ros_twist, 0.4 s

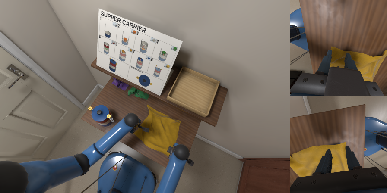R 407 -207 76, 2 0 -100, -100 -3 -2, 39. L 430 82 78, 2 -2 -100, 99 -12 2, 39. Base. Camera 293 -51 1037, 36 17 -92, 47 -88 2

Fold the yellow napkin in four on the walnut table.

right_twist: {linear: {x: -0.025, y: 0.000, z: 0.000}, angular: {x: -0.01, y: 0.03, z: 0.00}}
right_gripper: {position: 0.039}
left_twist: {linear: {x: -0.019, y: -0.003, z: 0.000}, angular: {x: 0.01, y: 0.03, z: 0.02}}
left_gripper: {position: 0.039}
cmd_vel: {linear: {x: 0.000, y: 0.000}, angular: {z: 0.000}}
